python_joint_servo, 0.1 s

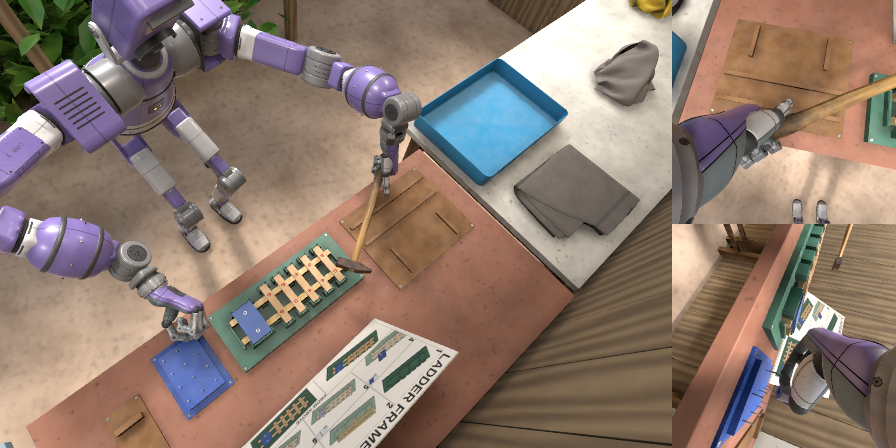R joints -13 122 15 116 -13 -44 57, 618 -368 851, 68 -61 -40, 66 75 0, 0, tips 18 40 106, 19 51 108, 7 44 67, -10 41 60. L joints 112 34 -49 54 74 -103 50, 630 235 875, -45 -54 -71, -68 -31 66, 0, tips 64 -96 79, 22 -38 64, 5 -43 53, -12 -40 52. Torso joints 276. Base. Camera 896 -287 1770, -23 36 -90, 75 66 8
right.servo_j([-0.223, 2.131, 0.262, 2.018, -0.236, -0.762, 0.998])
right.gripper.move(0.000)
right.move_thumb(0.018, 0.040, 0.106)
right.move_index(0.019, 0.051, 0.108)
right.move_middle(0.007, 0.044, 0.067)
right.move_ring(-0.010, 0.041, 0.060)
left.servo_j([1.961, 0.588, -0.851, 0.941, 1.283, -1.798, 0.877])
left.gripper.move(0.000)
left.move_thumb(0.064, -0.096, 0.079)
left.move_index(0.022, -0.038, 0.064)
left.move_middle(0.005, -0.043, 0.053)
left.move_ring(-0.012, -0.040, 0.052)
torso.move(0.276)
base.move(0.000, 0.000, 0.000)

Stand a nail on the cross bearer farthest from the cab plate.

right.servo_j([-0.169, 2.180, 0.266, 2.027, -0.148, -0.747, 0.973])
right.move_thumb(0.019, 0.042, 0.105)
right.move_index(0.020, 0.049, 0.107)
left.servo_j([1.954, 0.595, -0.841, 0.948, 1.292, -1.788, 0.874])
left.move_thumb(0.064, -0.095, 0.080)
left.move_index(0.022, -0.038, 0.060)
left.move_middle(0.005, -0.045, 0.052)
left.move_ring(-0.012, -0.041, 0.051)
